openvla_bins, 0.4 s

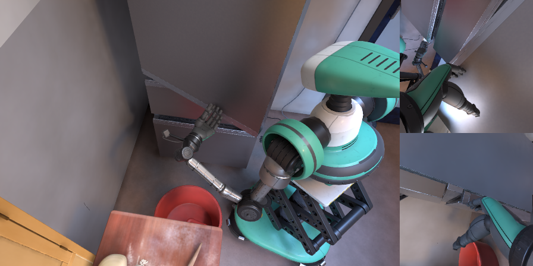R 379 63 1559, -95 13 -27, -29 -59 75, 96, tips 15 -12 123, 21 106 124, 4 106 125, -13 107 122, -28 104 102. L 49 -100 1073, 51 -85 -13, -21 3 -98, 96, tips 15 12 123, 21 -106 124, 5 -106 126, -13 -107 122, -28 -105 102. Camera 1809, 2 -55 -83

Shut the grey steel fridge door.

128 128 128 128 128 128 255 128 128 128 128 128 128 128 128 128 128 128 128 128 128 128 163 86 159 130 147 132 255 128 128 128 128 128 128 128 128 128 128 128 128 128 128 128
